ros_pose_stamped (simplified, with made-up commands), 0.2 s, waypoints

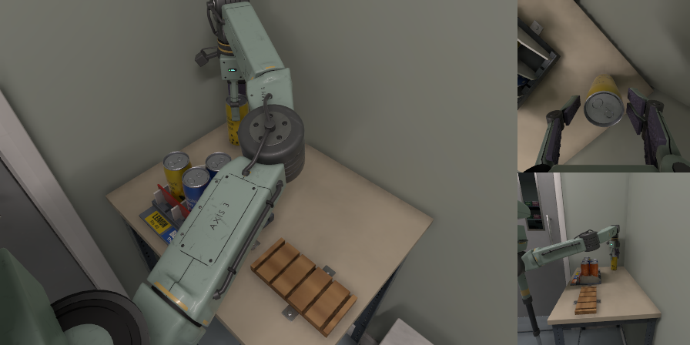R 722 418 118, 0 0 -100, 65 76 0, 76. Base. Camera 290 -186 645, 44 53 -72, 76 -65 -1
pose: {position: {x: 0.7224, y: 0.4178, z: 0.1184}, orientation: {x: 0.345, y: 0.939, z: -0.001, w: 0.000}}
gripper: {position: 0.0759}
base: {forward: 0.0000, left: 0.0000, turn_left: 0.000}

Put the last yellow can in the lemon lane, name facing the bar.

pose: {position: {x: 0.7225, y: 0.4177, z: 0.1186}, orientation: {x: 0.345, y: 0.939, z: 0.003, w: 0.001}}
gripper: {position: 0.0499}
